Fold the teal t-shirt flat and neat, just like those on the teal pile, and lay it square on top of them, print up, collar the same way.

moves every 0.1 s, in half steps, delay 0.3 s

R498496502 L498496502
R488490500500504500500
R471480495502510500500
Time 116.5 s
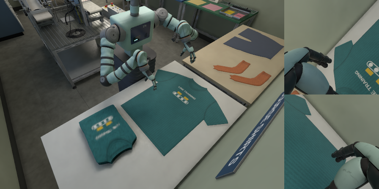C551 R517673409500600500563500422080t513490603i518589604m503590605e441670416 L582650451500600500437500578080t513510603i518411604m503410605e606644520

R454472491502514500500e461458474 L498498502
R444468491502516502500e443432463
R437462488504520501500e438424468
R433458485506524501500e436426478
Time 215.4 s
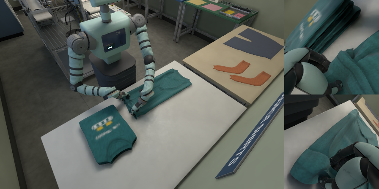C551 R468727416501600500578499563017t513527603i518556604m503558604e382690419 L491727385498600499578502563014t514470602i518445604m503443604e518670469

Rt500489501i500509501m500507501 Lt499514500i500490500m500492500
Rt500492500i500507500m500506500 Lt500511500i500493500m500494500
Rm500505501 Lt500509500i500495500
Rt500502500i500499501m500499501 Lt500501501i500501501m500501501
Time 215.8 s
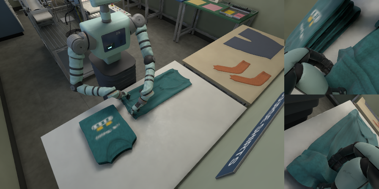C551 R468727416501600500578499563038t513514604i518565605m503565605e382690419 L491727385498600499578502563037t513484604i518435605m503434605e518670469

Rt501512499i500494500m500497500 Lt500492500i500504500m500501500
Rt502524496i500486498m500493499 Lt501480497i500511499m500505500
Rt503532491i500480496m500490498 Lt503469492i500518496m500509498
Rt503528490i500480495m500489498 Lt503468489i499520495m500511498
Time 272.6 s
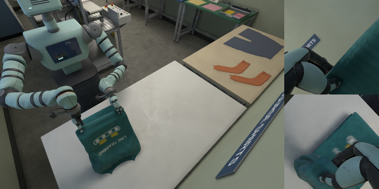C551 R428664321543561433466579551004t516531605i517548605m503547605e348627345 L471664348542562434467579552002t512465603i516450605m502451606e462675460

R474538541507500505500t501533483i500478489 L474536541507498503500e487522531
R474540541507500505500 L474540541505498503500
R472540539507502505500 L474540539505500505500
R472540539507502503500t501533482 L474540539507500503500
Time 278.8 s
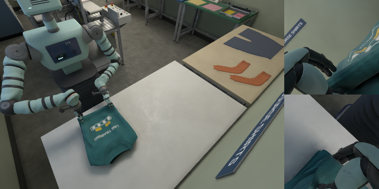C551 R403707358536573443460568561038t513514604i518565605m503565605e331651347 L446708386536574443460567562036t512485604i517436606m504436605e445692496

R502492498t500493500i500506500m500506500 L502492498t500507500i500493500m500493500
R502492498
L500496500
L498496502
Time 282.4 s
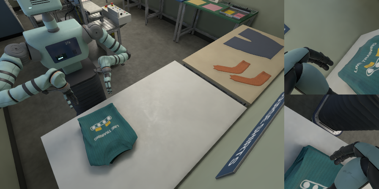C551 R401671364535570438486569571071t512498604i518581605m504581605e328629341 L448676399511589455472546584071t513503605i518419606m504419605e468677499

R509446492503510491500 L525458516511512506500t500501500m500499500
R509448492503510491500t500498500i500502500m500502500 L525460516509512507500t500501500i500498500m500498500
R509450492501510492500m500501500 L525462514509512507500t500501500i500499500m500499500
R509450492501510494500m500502500e504482499 L525462514509512507500t500502500i500499500m500498500
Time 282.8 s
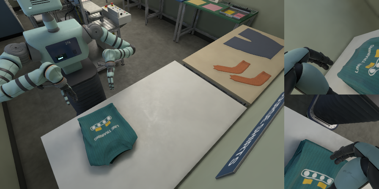C551 R403659362535569437496569573074t512496604i518583605m504583605e328621340 L453667402503592461479538590075t513505605i518417606m504417605e479664501

R509450492501508494500t500499500e506482501 L525464516509512505500
R509452492501508492500t500499500i500501500m500502500 L525466516509510505500i500499500m500498500
R507454493501510492500 L523468514509510505500
R507456493501508494500t500499500i500502500m500502500 L523470514507510505500t500501500i500499500m500498500
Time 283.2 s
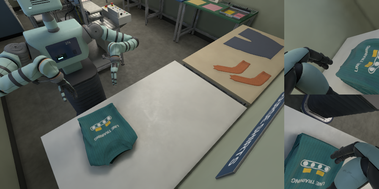C551 R405649360534568435506567574078t512494604i518585605m503584605e329615340 L459659406495595468485531594078t512506604i518415606m504416605e486650505

R507458495501508494500m500501500 L522472512507510505500m500499500
R507462495501508494500t500498500m500502500 L520474513507508505500t500502500i500498500m500498500
R507464493501506494500m500501500 L518474513507508505500m500499500
R507466495501506496500i500503499m500502500 L518476511507508505500t500502499i500498499m500498499
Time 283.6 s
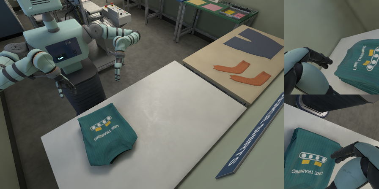C551 R408639358533567434514566574080t512493604i518586605m503586605e329610341 L464653409489596475492524597080t512507604i518414605m504414605e488640509

R505468495501506496500 L516480510507506503500m500499500
R503472495501506496500t500498500m500502500 L514482510504506501500i500498500m500498500
R503474495499504496500 L512484510504506501500
R502478498499504496500 L510486509504504501500
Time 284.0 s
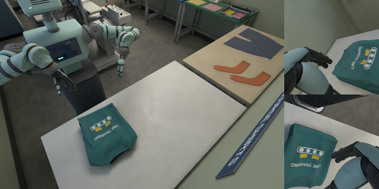C551 R410632357532567433520565574080t512491604i518586605m503588606e330605342 L468648411484597480497520598080t512509604i518413605m503412605e489634511

R500486498 L505490505502502502500
L500494502
hold
hold
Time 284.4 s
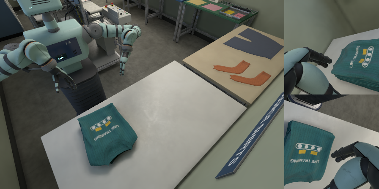C551 R411626356531566432525563573080t512489603i518589604m503590606e331602342 L472645414482597485501516599080t512510603i518412605m503410605e489631512

hold
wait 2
L494498501
hold
hold
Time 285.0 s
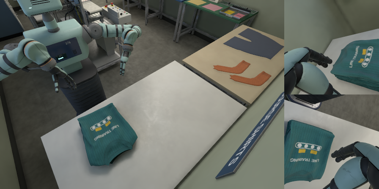C551 R411625355531566432526563573080t512489603i518589604m503590606e331602342 L473644414481597485502515599080t512510603i518413605m503410605e489631511

L498496500
hold
R497500494502502498500t500504502i499498501m500499500
R493506485504504497500t500508502i499496501m500498500
R490512475503506495500t500504501m500495500
R488516467505506495500t500510502i500494502
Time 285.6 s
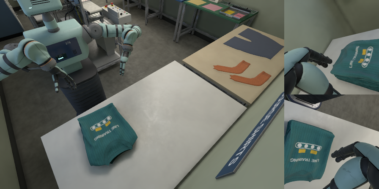C551 R411625355531566432526563573080t512489603i518589604m503590606e331602342 L472644414481597485502515599080t512510603i518413605m503410605e489631511

R488518464505508495500t500501500i500498500m500499500
R489520461507510495500
R489522457507510493500t500507501i500496501m500497500
R488526455507510493500t500499499i500500499m500498499
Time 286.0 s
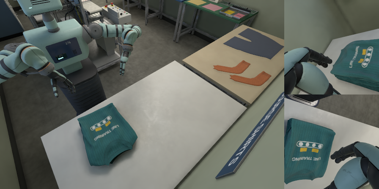C551 R410628350530567433530560574076t513496605i517584606m503586606e327606341 L472644414481597485502515599080t512510603i518413605m503410605e489631511

R490530453509512492500t500502499i500497499m500496499
R489534449509512492500i500499499m500495500
R489536447509514492500t500502499i500497499m500494500
R491536447509514490500t500503500i500496500m500494500
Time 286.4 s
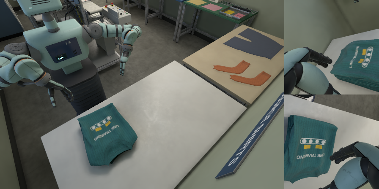C551 R408634341529570435539554575068t513501606i517581606m503584605e322612341 L472644414481597485502515599080t512510603i518413605m503410605e489631511

R493540446509514490500t500505500i500495500m500495500
R493544446511514490500t500505500m500499500
R495546446511514490500t501514500i500492500m500496500
R497548446509516490500t500502500i500498500m500498500
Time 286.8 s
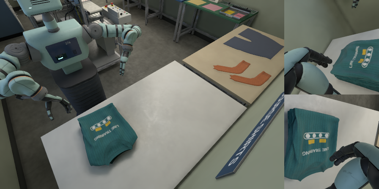C551 R407642330526573437548547574065t513501604i517578605m503579605e317620341 L472644414481597485502515599080t512510603i518413605m503410605e489631511

R497550448509516490500t500503500i500495500m500495500
R500552449511514490500m500495500
R502552451511514490500t500503500i500495500m500495500
R502554453511516490500m500495500
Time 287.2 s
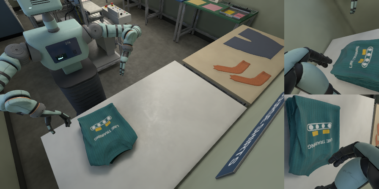C551 R406652318525576441559537572051t513510605i517571605m503575605e315628341 L472644414481597485502515599080t512510603i518413605m503410605e489631511

R503554457509516490500t500504500i500496500m500495500
R506554461509514492500t500503500m500495500
R508554464509512492500t500504500i500495500m500495500
R509552468509512490500i500498500m500499500
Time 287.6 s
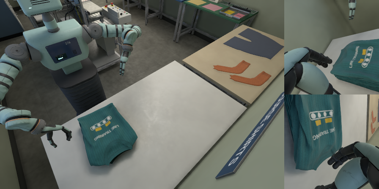C551 R407667305524580445570525567044t513511604i517567605m503569605e317636342 L472644414481597485502515599080t512510603i518413605m503410605e489631511

R510550472509514490500t501512498i500492499m500497499
R510550476507514493500t500501500i500498500m500498500
R511546480507512493500t500503500i500495500m500496500
R510542484507510493500t499501501m500496501
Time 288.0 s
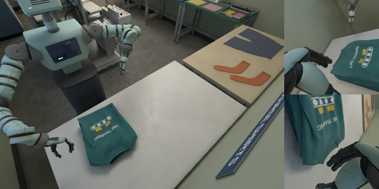C551 R408679296523583449578515561035t513515604i517563605m504563605e323643344 L472644414481597485502515599080t512510603i518413605m503410605e489631511

R510540488505508493500i500496500m500496500
R511536492505508493500t500504500i500497500m500495500
R509532494505508495500t500505500i500495500m500495500
R508528497504508497500t500505500m500495500
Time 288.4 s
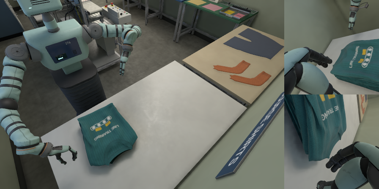C551 R411691291523585453584507554027t513520604i517558605m504560605e329649346 L472644414481597485502515599080t512510603i518413605m503410605e489631511

R504518499504506497500t500503499i500498499m500499499
R500506502t501513496i500492497m500496498
Rt500503499i500498500m500499500
Rt501509498i500494499m500497500
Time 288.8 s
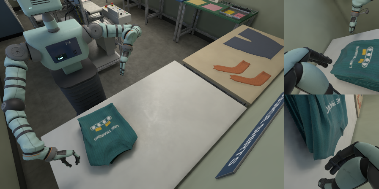C551 R413699289524586455587502550018t513524605i517554605m504555605e335652348 L472644414481597485502515599080t512510603i518413605m503410605e489631511

Rt501513495i500492497m500495499
R498500500t501511496i500493497m500496498
R496504499t500497500i500503500m500503500
R494508499t499487503i500510502m500508502
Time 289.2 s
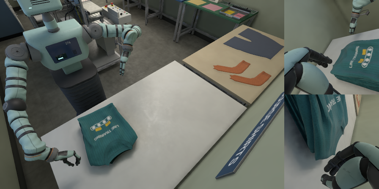C551 R413701289524586456588501548006t513532603i517549604m504552604e335652348 L472644414481597485502515599080t512510603i518413605m503410605e489631511

R491510497t499478503i500517502m500514502
R489514498t499487503i500509502m500506501
R489516498t500487502i500509501m500508501
R491520497t500496500i500502500m500502500
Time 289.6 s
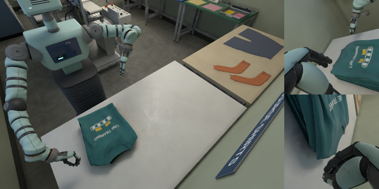C551 R413702288524586456588501548004t513534602i517549603m504552604e336653349 L472644414481597485502515599080t512510603i518413605m503410605e489631511

R491522497t500492500i500507500m500507500
R491522497t500498500i500502500m500501500
R491522497t500493500i500507500m500506500
R491522497t500490500i500510500m500510500
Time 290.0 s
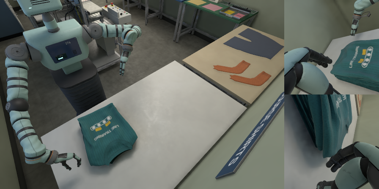C551 R411707287524586456588501548032t513517605i518561605m504562605e338654350 L472644414481597485502515599080t512510603i518413605m503410605e489631511

R494522499t500485500i500516500m500516500
R496522501t500482500i500518500m500518500
R496520501t501483499m500516500
R496514503i500508499
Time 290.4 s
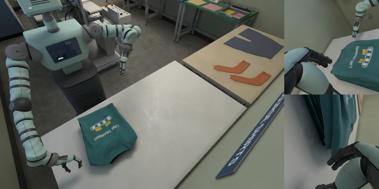C551 R410712286524586456588501548041t512513605i518566605m503566605e342654351 L472644414481597485502515599080t512510603i518413605m503410605e489631511

R497508507i500504499
hold
Rt500499500m500501500
hold
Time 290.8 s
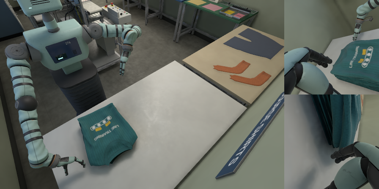C551 R409717286524586456588500548080t513493604i518586605m503586606e350651352 L472644414481597485502515599080t512510603i518413605m503410605e489631511

hold
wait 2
R499498506498500498500
R501502508495500497500
R502504510495500497500
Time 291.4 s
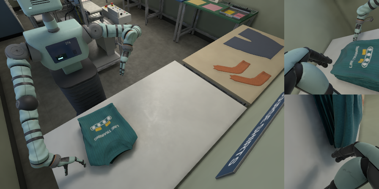C551 R409719286524586455588501548080t513489603i518589604m503589606e350651352 L472644414481597485502515599080t512510603i518413605m503410605e489631511

R501504508493500497500
R504504510493500495500
R504506512493500495500
R506506511493500497500
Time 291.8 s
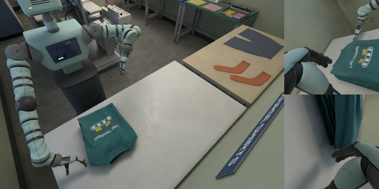C551 R410719287525585454588501548080t513489603i518589604m503589606e346655353 L472644414481597485502515599080t512510603i518413605m503410605e489631511

R508502511495498497500
R510500512
R512498512
R512496510
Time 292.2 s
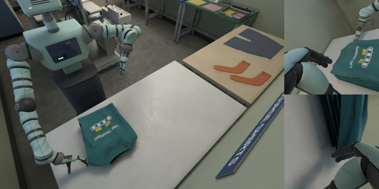C551 R412721288527582449588501548080t513489603i518589604m503589606e342659354 L472644414481597485502515599080t512510603i518413605m503410605e489631511

R512494510
R512492512
R510488512
R510486511
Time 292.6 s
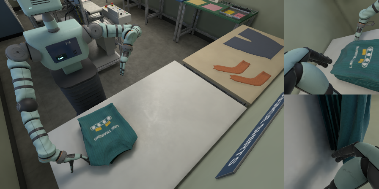C551 R415722290528581449587501548080t513489603i518589604m503589606e343660355 L472644414481597485502515599080t512510603i518413605m503410605e489631511

R510488511
R510488511
R510488511m500501499
R510488511
